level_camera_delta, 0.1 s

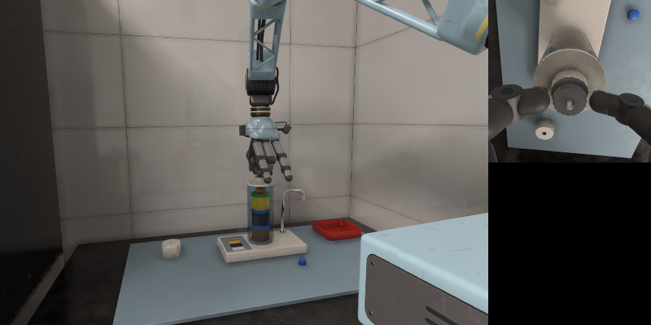R 48 167 957, 0 100 0, 34 0 -94, 37, tips 0 -31 158, 30 125 157, 0 29 160, -30 122 159. Camera 415, 0 13 99, 100 1 0

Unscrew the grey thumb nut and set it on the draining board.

R501500500500498499497t500502500i500501500m500498500r500502498
